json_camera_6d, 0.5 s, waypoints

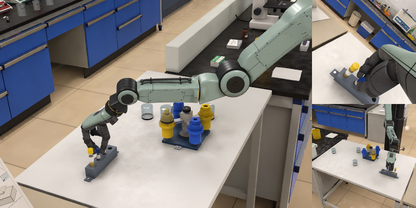R -208 157 1527, 3 89 46, -95 -12 30, 8, tips 20 38 149, 31 64 150, 8 65 150, -13 48 79. Base. Camera 1755, -3 -89 -46
{"arm": {"position": [-0.208, 0.157, 1.527], "rotation": [-0.320, 0.449, -0.834, -0.947, -0.121, 0.298], "gripper": 0.008, "thumb": [0.020, 0.038, 0.149], "index": [0.031, 0.064, 0.150], "middle": [0.008, 0.065, 0.150], "ring": [-0.013, 0.048, 0.079]}, "base": [0.000, 0.000, 0.000]}

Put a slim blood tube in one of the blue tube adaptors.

{"arm": {"position": [-0.206, 0.112, 1.506], "rotation": [-0.320, 0.448, -0.834, -0.947, -0.121, 0.299], "gripper": 0.000, "thumb": [0.021, 0.051, 0.145], "index": [0.030, 0.059, 0.148], "middle": [0.008, 0.060, 0.147], "ring": [-0.013, 0.049, 0.073]}, "base": [0.000, 0.000, 0.000]}
